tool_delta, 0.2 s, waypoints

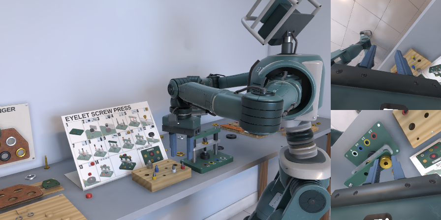R 111 379 1239, 0 100 0, -97 0 -23, 27. L 41 343 885, 0 100 1, -85 0 53, 45. Base. Camera 540, -1 22 98, 100 3 0

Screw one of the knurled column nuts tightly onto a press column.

R500500501500500536473 L500500500 B500500500
